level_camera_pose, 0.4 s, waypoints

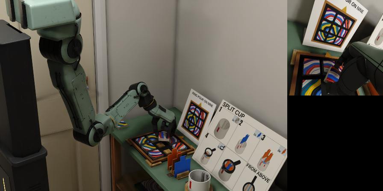R 105 1101 1819, -1 100 1, 100 1 -5, 28, tips 20 24 148, 19 88 150, 8 54 75, -13 51 67. Camera 1962, 0 44 90, 100 -1 0
R526775705499600501600501495028t500500500i500500500m500500500r500500500

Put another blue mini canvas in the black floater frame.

R530777693500600500576500435013t500510499i501490499m500499501r500499501
